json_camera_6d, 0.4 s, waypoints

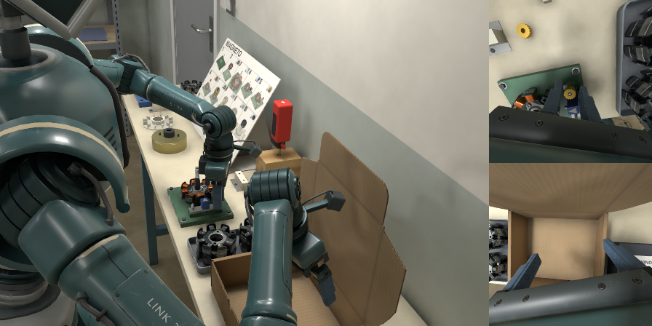R 100 188 837, 28 71 64, 56 42 -71, 110. L -62 90 1212, -3 87 49, -10 48 -87, 29. Base. Camera 720, 3 -87 -49
{"right": {"position": [0.100, 0.188, 0.837], "rotation": [0.777, -0.560, 0.287, 0.565, 0.420, -0.710], "gripper": 0.110}, "left": {"position": [-0.062, 0.090, 1.212], "rotation": [0.995, 0.072, -0.072, -0.098, 0.484, -0.870], "gripper": 0.029}, "base": [0.000, 0.000, 0.000]}

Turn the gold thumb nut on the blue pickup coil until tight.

{"right": {"position": [0.100, 0.188, 0.837], "rotation": [0.777, -0.560, 0.287, 0.565, 0.420, -0.710], "gripper": 0.110}, "left": {"position": [-0.064, 0.088, 1.215], "rotation": [0.640, -0.362, 0.678, 0.768, 0.331, -0.548], "gripper": 0.022}, "base": [0.000, 0.000, 0.000]}
